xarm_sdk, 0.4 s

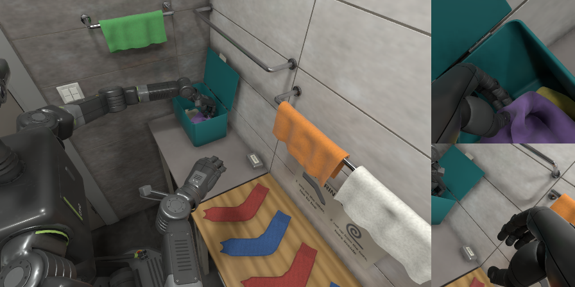R 426 -69 1145, 45 35 -82, 65 51 57, 41, tips 14 19 124, 21 75 126, 4 75 126, -13 76 122, -28 77 109. L 642 401 935, 0 0 -100, -100 0 0, 3, tips 10 -39 123, 22 -56 126, 4 -58 125, -13 -51 121, -28 -52 109. Base. Camera 250 -476 1755, 30 61 -73, 90 -44 0
right.set_servo_cartesian([425.6, -69.1, 1145.1, 145.3, 0.1, 128.0])
right.set_gripper_position(361)
right.move_thumb(14.5, 19.1, 124.4)
right.move_index(21.1, 74.9, 125.5)
right.move_middle(3.6, 74.9, 125.5)
right.move_ring(-12.6, 75.5, 121.7)
right.move_little(-27.6, 77.5, 109.3)
left.set_servo_cartesian([642.1, 401.4, 935.3, 179.7, 0.2, -90.0])
left.set_gripper_position(27)
left.move_thumb(9.5, -39.1, 123.2)
left.move_index(21.6, -56.5, 125.9)
left.move_middle(3.9, -57.7, 125.3)
left.move_ring(-12.9, -50.8, 121.4)
left.move_little(-27.8, -52.4, 109.3)
base.move(0.0, 0.0, 0.0)

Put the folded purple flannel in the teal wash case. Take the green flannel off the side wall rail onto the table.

right.set_servo_cartesian([425.7, -69.0, 1145.1, 145.2, 0.0, 128.0])
right.set_gripper_position(363)
right.move_thumb(14.6, 18.9, 124.5)
right.move_index(21.1, 75.0, 125.5)
right.move_ring(-12.6, 75.6, 121.7)
right.move_little(-27.5, 77.9, 109.3)
left.set_servo_cartesian([641.9, 401.4, 935.8, 180.1, -0.1, -89.5])
left.set_gripper_position(132)
left.move_thumb(16.3, -30.6, 124.6)
left.move_index(20.6, -61.7, 125.0)
left.move_middle(3.9, -61.7, 125.3)
left.move_ring(-13.0, -61.7, 121.3)
left.move_little(-27.8, -63.2, 109.2)
